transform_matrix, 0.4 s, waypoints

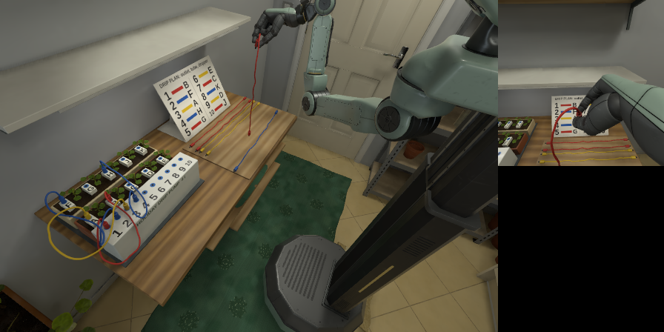R 630 -236 1282, 34 54 -77, 93 -33 18, 1, tips 20 42 149, 22 70 150, 8 53 77, -13 51 69. Base. Camera 220 675 1613, 27 -64 -72, -88 -47 9
matrix: 0.155 0.928 0.338 0.630 0.776 -0.326 0.540 -0.236 0.612 0.178 -0.771 1.282; gripper: 0.001; thumb: 0.020 0.042 0.149; index: 0.022 0.070 0.150; middle: 0.008 0.053 0.077; ring: -0.013 0.051 0.069
base: 0.000 0.000 0.000

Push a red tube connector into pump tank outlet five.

matrix: 0.155 0.928 0.337 0.630 0.776 -0.326 0.541 -0.236 0.612 0.178 -0.771 1.282; gripper: 0.000; thumb: 0.021 0.049 0.146; index: 0.022 0.065 0.148; middle: 0.008 0.054 0.076
